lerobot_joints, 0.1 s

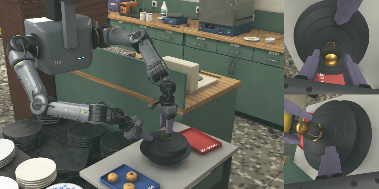R joints 49 5 -39 60 -58 -22 -103, 634 98 125, 28 72 -64, 50 -68 -54, 0. L joints 99 4 -128 41 -71 33 -155, 663 176 168, 0 1 -100, -97 25 0, 50. Torso joints 407. Base. Camera 1699 -789 921, -72 57 -39, 62 79 1
{"right_j1.pos": 49.0, "right_j2.pos": 4.6, "right_j3.pos": -38.5, "right_j4.pos": 60.5, "right_j5.pos": -57.8, "right_j6.pos": -22.0, "right_j7.pos": -103.2, "right_grip.pos": 0, "left_j1.pos": 98.8, "left_j2.pos": 4.4, "left_j3.pos": -128.4, "left_j4.pos": 40.7, "left_j5.pos": -70.7, "left_j6.pos": 33.4, "left_j7.pos": -155.3, "left_grip.pos": 53, "t1.pos": 407.1, "forward.pos": 0.0, "left.pos": 0.0, "turn_left.pos": 0.0}

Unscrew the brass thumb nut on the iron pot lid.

{"right_j1.pos": 48.8, "right_j2.pos": 4.5, "right_j3.pos": -38.9, "right_j4.pos": 60.0, "right_j5.pos": -57.5, "right_j6.pos": -22.3, "right_j7.pos": -103.5, "right_grip.pos": 0, "left_j1.pos": 98.8, "left_j2.pos": 4.4, "left_j3.pos": -128.5, "left_j4.pos": 40.6, "left_j5.pos": -70.7, "left_j6.pos": 33.4, "left_j7.pos": -155.3, "left_grip.pos": 53, "t1.pos": 406.6, "forward.pos": 0.0, "left.pos": 0.1, "turn_left.pos": 0.0}
